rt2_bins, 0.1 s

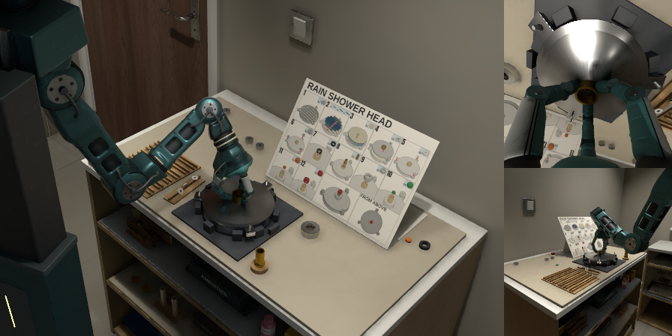R 377 -278 82, 9 -11 -99, 47 88 -6, 30, tips 0 -24 152, 19 11 151, -21 12 152. Base. Camera -820 -784 1171, 74 29 -61, 39 -92 3

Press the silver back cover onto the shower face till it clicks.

0 128 128 128 128 128 128 229 128 128 128 128 128 128 128 128 128 128 128 128
